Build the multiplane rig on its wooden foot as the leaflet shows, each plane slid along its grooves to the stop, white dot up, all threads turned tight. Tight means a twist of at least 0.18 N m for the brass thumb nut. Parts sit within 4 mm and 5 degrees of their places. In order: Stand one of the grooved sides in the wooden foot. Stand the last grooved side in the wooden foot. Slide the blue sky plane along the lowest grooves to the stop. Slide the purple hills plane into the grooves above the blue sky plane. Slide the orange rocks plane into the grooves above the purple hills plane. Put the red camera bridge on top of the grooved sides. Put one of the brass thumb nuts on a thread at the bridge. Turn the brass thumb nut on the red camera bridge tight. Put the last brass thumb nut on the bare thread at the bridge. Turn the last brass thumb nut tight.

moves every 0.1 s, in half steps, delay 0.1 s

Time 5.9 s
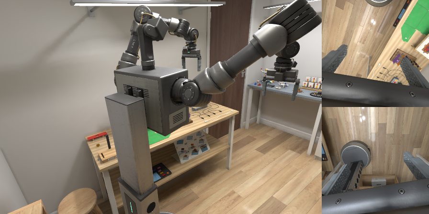C522 R629579443500600500567500426110e593498390 L547558544500600501433500574110e478473541

R499498504 B500500472
R499500504 B500500481
R499500504 B500500490
R499500504 B502500497
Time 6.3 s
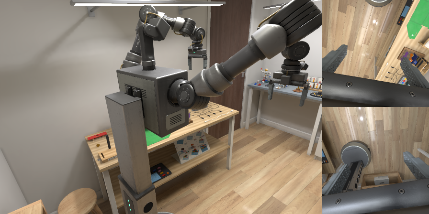C522 R627579432500600500561500421110e589498383 L553558539500600501439500579110e483473540

L499500502 B507500500
B514500500
L504502505 B522500500
B530500500
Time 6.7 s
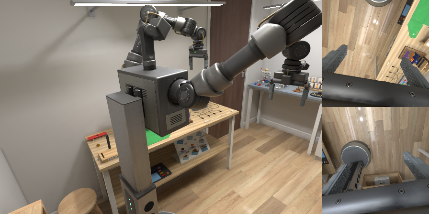C522 R629578434500600500561500421110e593498386 L556558541501600501439500579110e488473544

B537500500
B544500500
B550500500
B555500499
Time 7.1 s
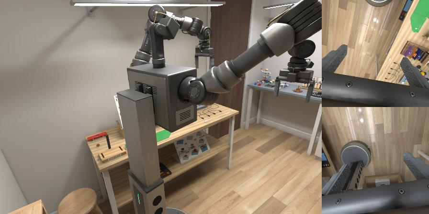C522 R643578444500600500561500421110e608498397 L570558551500600501439500579110e502473555

B559500499
B564500499
B567500499
B569500499
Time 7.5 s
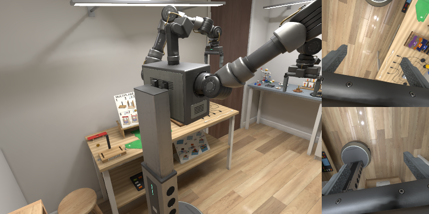C522 R664578460500600500561500421110e629498413 L591558567500600501439500580110e524473571

B571500499
B573500499
B573500499
B573500499
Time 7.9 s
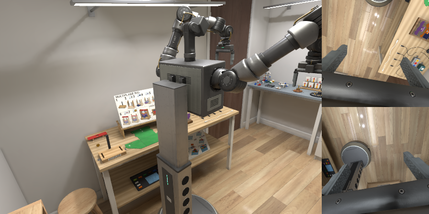C522 R689578478500600500561500420110e653498432 L615558585500600501440500580110e548473590

B571500499
B568500499
B565500499
B561500499
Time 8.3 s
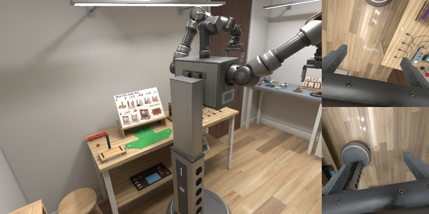C522 R710579494500600500560500420110e671498445 L637558602500600500440500580110e566473604

B556500499
B550500499
B545500499
B539500499
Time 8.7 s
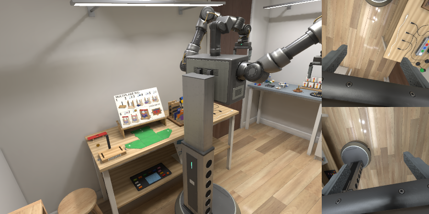C522 R730579508500600500560500420110e690498460 L657558616500600500440500580110e586473618

B531500500
B524500500
B517500500
B509500500
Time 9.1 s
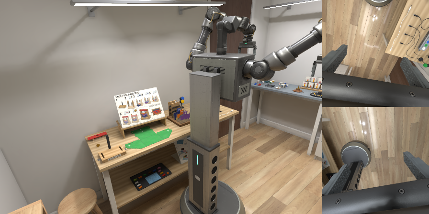C522 R742579517500600500560500420110e703498469 L669558625500600500440500580110e599473628

B502500502
B499500509
B499500518
B500500528
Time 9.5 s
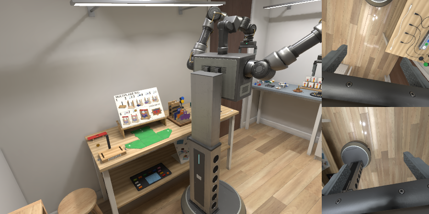C522 R742579519500600500561500421110e705498472 L668558626500600501439500579110e597473628

R500500508 L500502506 B500500537
R503500510 B500500546
B500500554
L497498503 B500500560
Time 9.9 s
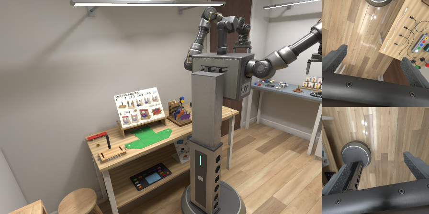C522 R745579539500600500570500429110e714498488 L659558636500600501430500571110e587473629

R496498499 L494498500 B500500566
B500500572
R499500502 B500500577
R499500504 B500500579
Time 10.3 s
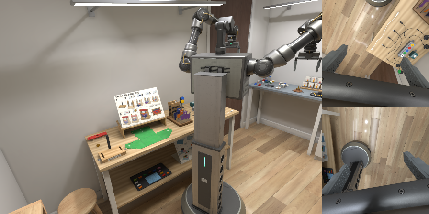C522 R743578571500600500583500444110e723498516 L638558648500600501417500556110e569473627

B500500582
B500500583
B500500582
B500500582
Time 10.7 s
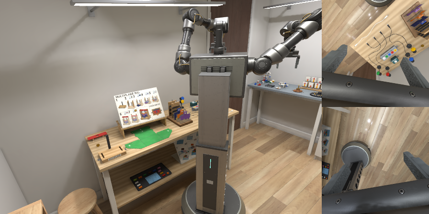C522 R732579609500600500594500466110e726498551 L612558659500600500406500534110e550473621

B500500579
B500500575
B500500570
B500500565
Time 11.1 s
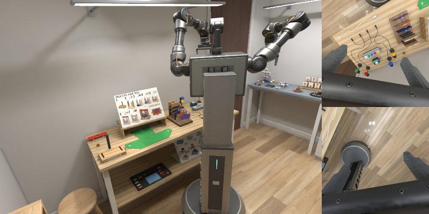C522 R714578641500600500599500489110e722498582 L586558661500600500401500511110e534473611

B500500559
B500500551
B500500544
R503500497 B500500536
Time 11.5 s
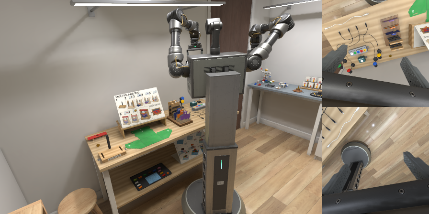C522 R696578661500600500600500506110e715498603 L566558660500600500400500495110e525473602

B500500527
L504500501 B500500516
R503500497 B500500507
hold
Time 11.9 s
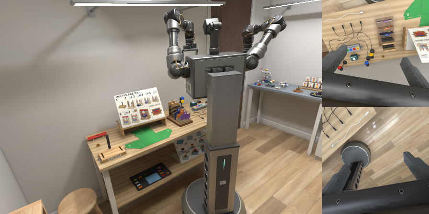C522 R688578668500600500599500513110e711498610 L559558658500600501401500488110e522473598

hold
hold
hold
hold
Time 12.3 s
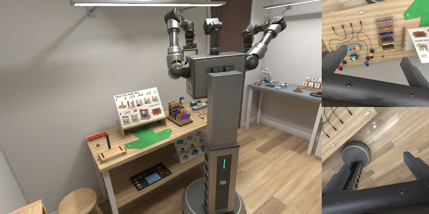C522 R689579668500600500599500513110e712498610 L559558658500600501401500487110e522473598

L496518501500498500460
L496538501500494500460e484512525
L493568504500484500460e474526547
L488588508500470500460e469536559
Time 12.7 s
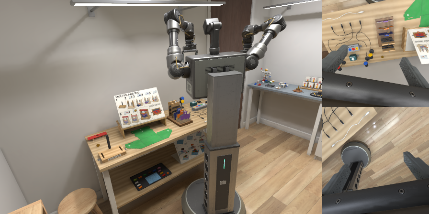C522 R689578668500600500599500513110e712498610 L559563658500600501401500485093e520476603

L482600511500456500460e466548570
L481596514500450500468e466552570
L480592516500446500500e471552567
L480588518500446500500e473556566
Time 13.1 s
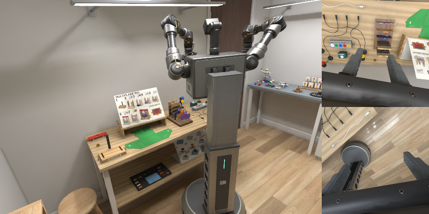C522 R689579668500600500599500513110e712498610 L555581660500600500410500457039e514485616

L477588521500444500500e464570571
L476584526500446500500e457580569
L470584532500444500500e463578561
L464580535502444499500e471570550
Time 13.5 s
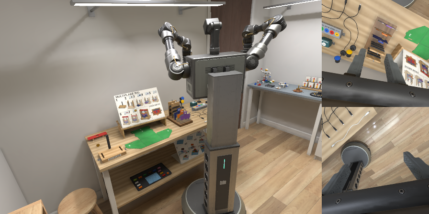C522 R689579668500600500599500513110e712498610 L551598665500600500432500427039e507500629

L461578538502444499500e466574547
L459572539500446500500e464578542
L454568543500446500500
L451564547501446502500e469570530
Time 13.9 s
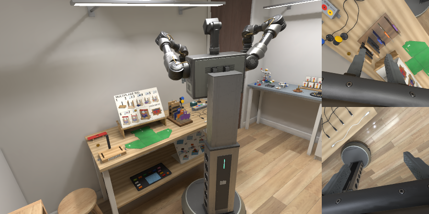C522 R689579668500600500599500513110e712498610 L543613673500600500464500407039e500514638

L447560549501446502500e466572527
L447560547500446500500
L444560545502446499500
L443560546502444499500
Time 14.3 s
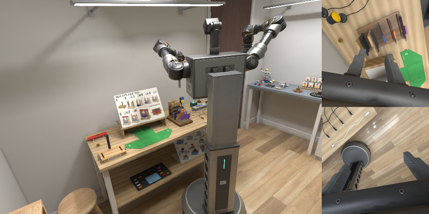C522 R689579668500600500599500513110e712498610 L533625682500600499500499400039e495528642

L443562541502444499500
L444566537500446500500e477578513
L445574533501454502500
L448578528501462502500
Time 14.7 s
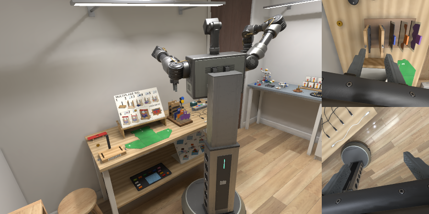C522 R689578668500600500599500513110e712498610 L522638690500600500536500407039e490542645

L462568519502476501500
L478552511
L492528502502498499500
hold
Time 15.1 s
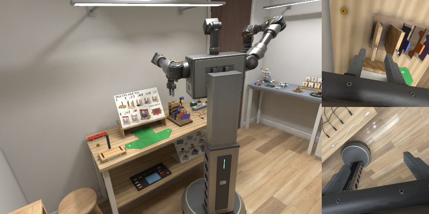C522 R689578668500600500599500513110e712498610 L515651693500600500549500413039e490551646

L500500500500500500500
hold
L500500500
L501508498
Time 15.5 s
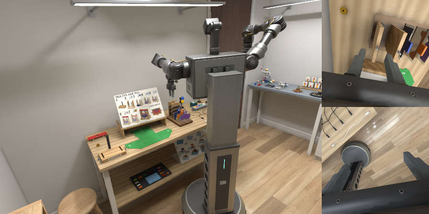C522 R689578668500600500599500513110e712498610 L515651693500600500549500413039e490551646

L503524495
L502544493500498500500
L501556496
L501560498e503556503
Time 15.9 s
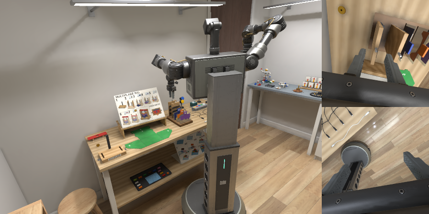C522 R689578668500600500599500513110e712498610 L516655693500600500550500413039e490554646

L500560500e504558499
L500556500
L500546500
L499534498
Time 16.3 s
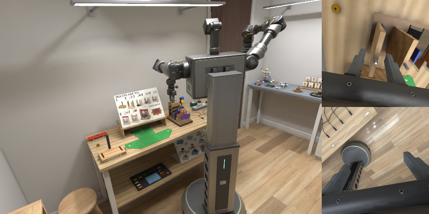C522 R689578668500600500599500513110e712498610 L516668692500600500550500413039e492566646

hold
hold
hold
hold
hold
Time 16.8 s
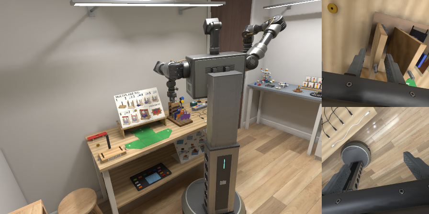C522 R689578668500600500599500513110e712498610 L516671692500600500550500413039e492567646

L500500500500500500460
hold
hold
L500500500
hold
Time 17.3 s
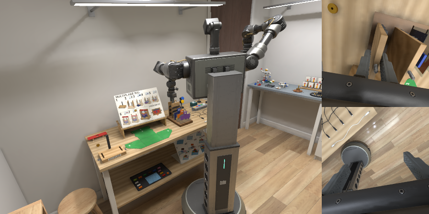C522 R689578668500600500599500513110e712498610 L516671692500600500550500413010e492567646

hold
L500490500
L500474500
L500454500
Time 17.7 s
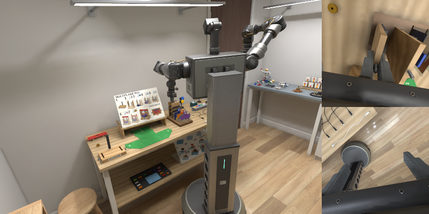C522 R689579668500600500599500513110e712498610 L516669692500600500550500413009e492566646

L498440499
L490422495
L478402490
L466386483
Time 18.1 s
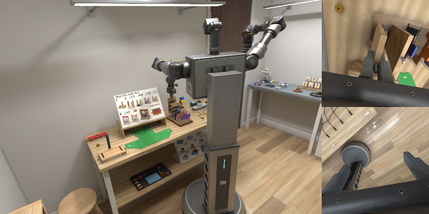C522 R689579668500600500599500513110e712498610 L514655692500600500550501413009e487555645

L457382473
L455382459
L459382445
L477394428
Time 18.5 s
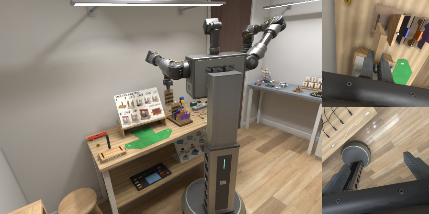C522 R689578668500600500599500513110e712498610 L506632685500600501550501413009e474539637

L498410407e445434445
L525442391e457452454
L548478384e473476470
L563514386e490500493
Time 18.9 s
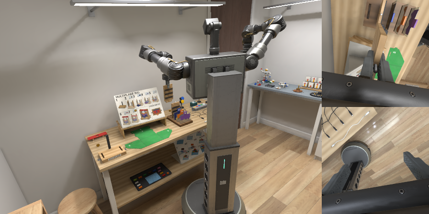C522 R689578667500600500599500513110e712498610 L509620665500600501550501413009e465530628

L567540393
L563558401
L552568408
L538558424498500499500
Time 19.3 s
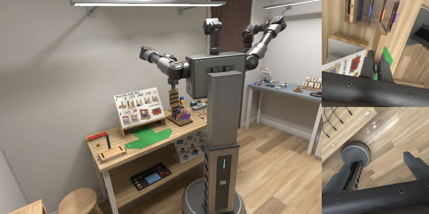C522 R689578668500600500599500513110e712498610 L521629646500600501550501413009e467535632

L524540441
L512522463
L505508482
hold
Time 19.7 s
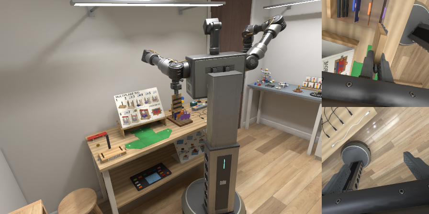C522 R689578668500600500599500513110e712498610 L524635637500600501550500413009e470540634

hold
L500500500
B500500501
B500500509
B500500525
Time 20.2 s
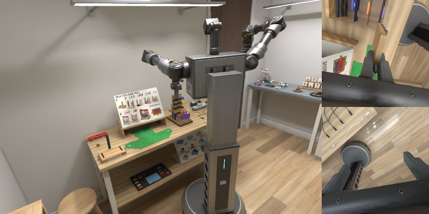C522 R688579668500600500599500513110e711498611 L524635637500600500550500414009e469540634

B500500543
R492498502 L494500500 B500500556
B500500563
L495500497 B500500568
